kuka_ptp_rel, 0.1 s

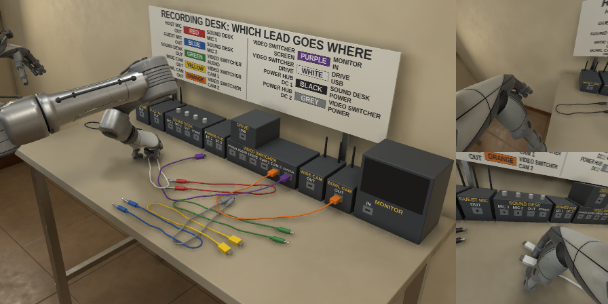R joints 94 34 -104 99 -136 60 -38, 647 -5 864, 19 38 -91, 89 -45 0, 12, tips 16 31 122, 18 71 123, 7 47 80, -11 43 72. L joints 64 117 -63 123 -101 47 -95, 500 438 1094, 27 -32 -91, -77 -64 0, 104, tips 9 10 133, 25 -112 135, 6 -113 135, -11 -113 131. Torso joints 701. Base. Camera -207 -1187 1609, 65 61 -45, 68 -73 0

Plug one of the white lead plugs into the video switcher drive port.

R: GRIP(9.9)
R: SET_thumb({thumb_x 0.4, thumb_y 2.6, thumb_z -0.2})
R: SET_index({index_x 0.9, index_y -2.9, index_z -0.4})
